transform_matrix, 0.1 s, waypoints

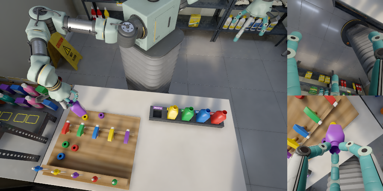R 21 -623 226, 0 -1 -100, -76 64 0, 19, tips 0 -18 146, 15 9 146, -14 8 146. L 451 200 416, 0 0 -100, 0 -100 0, 142, tips 0 82 147, 71 -41 147, -71 -41 147. Base. Camera 526 -591 879, -34 34 -88, 72 69 -1
right matrix: -0.644 -0.765 -0.004 0.021 -0.765 0.644 -0.005 -0.623 0.007 0.000 -1.000 0.226; gripper: 0.019; thumb: 0.000 -0.018 0.146; index: 0.015 0.009 0.146; middle: -0.014 0.008 0.146
left matrix: 1.000 0.001 -0.001 0.451 0.001 -1.000 0.001 0.200 -0.001 -0.001 -1.000 0.416; gripper: 0.142; thumb: 0.000 0.082 0.147; index: 0.071 -0.041 0.147; middle: -0.071 -0.041 0.147
base: 0.000 0.000 0.000

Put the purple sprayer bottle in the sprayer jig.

right matrix: -0.417 -0.909 0.000 0.127 -0.909 0.417 -0.002 -0.518 0.001 -0.001 -1.000 0.235; gripper: 0.004; thumb: 0.000 -0.010 0.143; index: 0.004 0.002 0.140; middle: -0.004 0.003 0.141
left matrix: 1.000 0.000 0.000 0.451 0.000 -1.000 0.001 0.198 0.000 -0.001 -1.000 0.416
